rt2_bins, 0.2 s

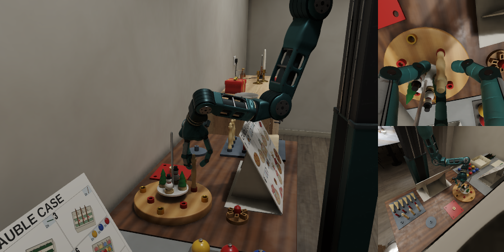R 449 114 142, -1 0 -100, -55 83 1, 38, tips 0 -28 153, 24 14 152, -24 14 153. Base. Camera 341 1203 612, 11 -95 -29, -99 -11 -1

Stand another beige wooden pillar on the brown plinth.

0 128 128 133 128 128 128 189 128 128 128 128 128 128 128 128 128 128 128 128
